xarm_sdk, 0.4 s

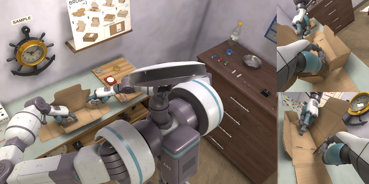R 628 -88 25, 21 26 -94, 60 72 33, 0, tips 45 95 118, 35 130 152, 7 50 80. L 624 158 12, -1 -2 -100, 7 100 -2, 0, tips 45 -96 117, 40 -136 150, 8 -50 80. Base. Camera -292 508 1367, 47 -49 -74, -63 -77 11
right.set_servo_cartesian([628.1, -87.9, 25.2, 160.6, 0.0, 140.2])
right.set_gripper_position(0)
right.move_thumb(44.7, 95.4, 117.5)
right.move_index(35.4, 130.4, 151.5)
right.move_middle(7.1, 50.3, 80.2)
left.set_servo_cartesian([624.4, 158.2, 12.5, -178.7, -0.3, 175.7])
left.set_gripper_position(0)
left.move_thumb(44.7, -96.1, 117.4)
left.move_index(40.2, -136.0, 150.1)
left.move_middle(7.5, -50.2, 80.3)
base.move(0.0, 0.0, 0.0)

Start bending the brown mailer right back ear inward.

right.set_servo_cartesian([639.2, -48.3, 11.6, 160.5, -0.1, 140.9])
right.move_thumb(44.8, 95.7, 116.9)
right.move_index(41.1, 137.2, 149.3)
right.move_middle(7.2, 50.0, 81.0)
left.set_servo_cartesian([624.6, 159.3, -3.1, -183.2, 0.2, 176.6])
left.move_thumb(44.5, -96.0, 117.8)
left.move_index(35.4, -131.1, 151.6)
left.move_middle(7.5, -50.2, 80.2)
base.move(0.0, -0.2, 0.0)
